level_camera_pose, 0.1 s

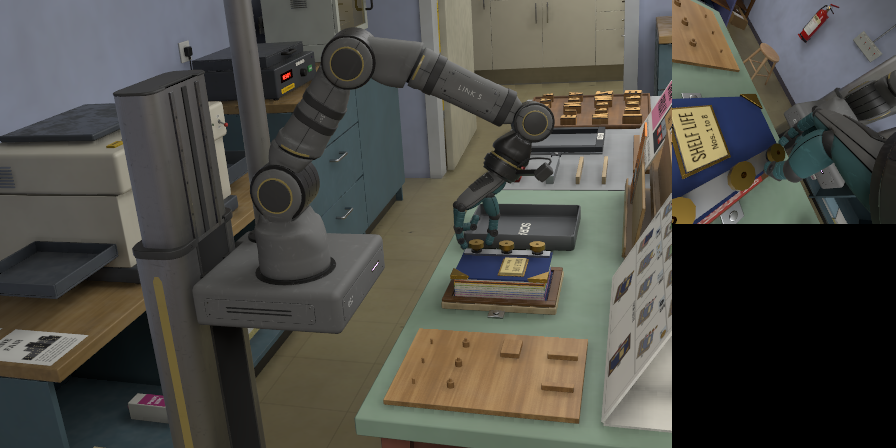R 184 515 1278, 0 100 0, -99 0 -13, 18, tips 13 18 105, 13 61 106, 5 36 62. Base. Camera 588, -3 34 94, 99 10 0
R546629570500600500401500487018t500500500i500500500m500500500 B500500500

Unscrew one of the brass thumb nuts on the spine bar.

R546629570500600500401500487011t499505500i500494500m500500499
